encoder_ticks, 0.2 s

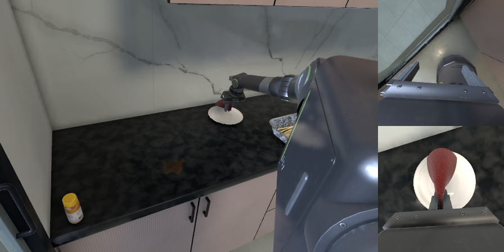R joints 0 65 49 63 -55 20, 351 -797 892, 20 -28 -94, -82 -57 0, 7. L joints 5 1 85 1 -90 1, 425 234 754, 0 0 -100, 0 -100 0, 110. Torso joints 828. Camera 227 294 1512, 24 -78 -57, -94 -34 8
2053,2783,2603,2769,1425,2275,7,2108,2061,3016,2062,1022,2062,110,828

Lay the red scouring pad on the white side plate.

2077,2781,2548,2780,1431,2227,6,2108,2062,3017,2063,1022,2062,110,828
